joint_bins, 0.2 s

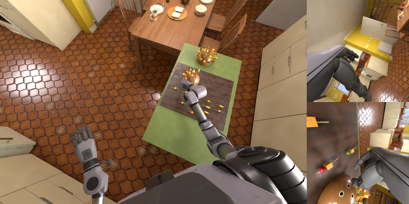R joints -6 17 101 14 -48 -72, 495 -406 85, 49 -58 -65, 56 78 -27, 15, tips 15 26 124, 22 67 125, 5 43 74, -11 40 66, -27 38 59. L joints -49 23 130 -83 -24 71, 331 315 261, 68 42 -61, -73 29 -62, 96, tips 15 12 123, 26 -105 124, 5 -106 125, -16 -106 122, -40 -102 103. Torso joints 636. Base. Camera 209 -18 840, 29 -11 -95, -35 -94 0

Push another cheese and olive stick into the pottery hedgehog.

127 128 130 125 124 160 39 128 128 128 128 128 128 128 128 128 128 128 128 128 128 128 128 128 128 128 128 128 255 128 128 128 128 128 128 128 128 128 128 128 128 128 128 128 128 128 128 128
